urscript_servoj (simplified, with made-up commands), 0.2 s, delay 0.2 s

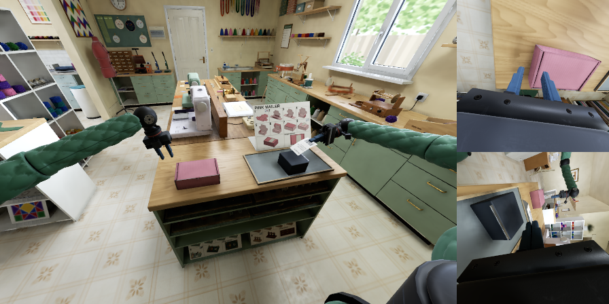R joints 79 78 -93 75 -16 90 -14, 709 -626 175, -2 96 -28, 0 28 96, 0. L joints 77 40 -75 100 87 -89 55, 798 126 151, -1 -18 -98, -6 -98 18, 36. Torso joints 681. Base. Head -14 36. Camera 148 -26 615, 78 -19 -60, -24 -97 0
right: servoj([1.3794, 1.3532, -1.6193, 1.3077, -0.2717, 1.5642, -0.2523])
right: rq_move(255)
left: servoj([1.3371, 0.7058, -1.3070, 1.7500, 1.5110, -1.5572, 0.9551])
left: rq_move(172)
set_torso([0.681])
set_base([0.000, 0.000, 0.0000])
set_head([-0.2450, 0.6297])

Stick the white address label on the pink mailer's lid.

right: servoj([1.3775, 1.3603, -1.6149, 1.3364, -0.2735, 1.5372, -0.2508])
set_head([-0.2458, 0.6269])
